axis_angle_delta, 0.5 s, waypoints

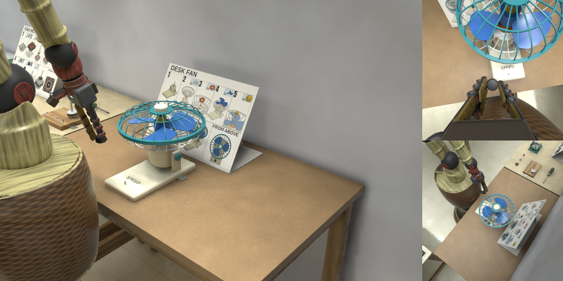R 271 86 181, 27 3 -96, 11 -99 0, 28. Camera -146 -1129 779, 50 74 -45, 82 -57 0

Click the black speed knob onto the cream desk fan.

position: 2.7 -5.8 -2.0; rotation: -0.03 -0.05 1.00 10.8; gripper: 1.7
